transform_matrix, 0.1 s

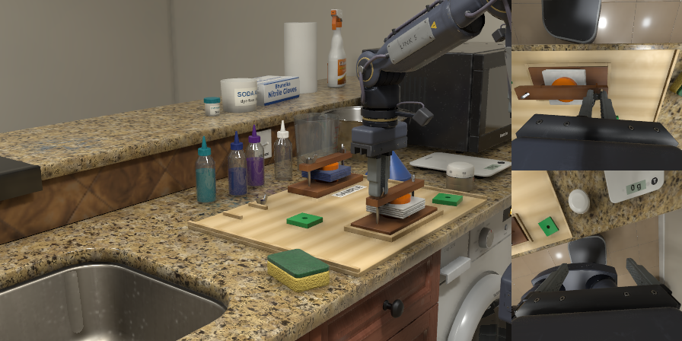R 314 -140 1125, 0 0 -100, 0 -100 0, 110. L 357 287 1008, 0 0 -100, -10 100 0, 13. Base. Camera -446 1192 1347, 77 -59 -24, -61 -79 -2
right matrix: 1.000 0.000 -0.002 0.314 0.000 -1.000 0.000 -0.140 -0.002 0.000 -1.000 1.125; gripper: 0.110
left matrix: -0.995 -0.096 0.001 0.357 -0.096 0.995 -0.002 0.287 -0.001 -0.002 -1.000 1.008; gripper: 0.013
base: 0.000 0.000 0.000

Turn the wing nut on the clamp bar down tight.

right matrix: 1.000 0.000 -0.001 0.314 0.000 -1.000 -0.001 -0.140 -0.001 0.001 -1.000 1.125
left matrix: -0.995 -0.097 0.005 0.357 -0.097 0.995 0.002 0.288 -0.005 0.002 -1.000 1.008; gripper: 0.044
